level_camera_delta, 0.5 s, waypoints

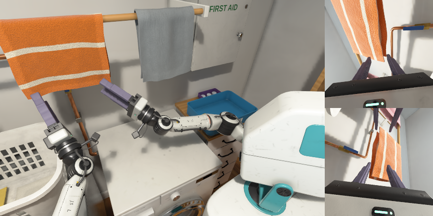R -211 326 555, -84 -45 31, 25 -82 -51, 60. L -396 327 463, -58 -55 60, -25 82 51, 60. Base. Camera 808, 0 60 80, 100 -1 0

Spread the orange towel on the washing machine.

R485464529500500500500 L486464529500500500500 B500500500
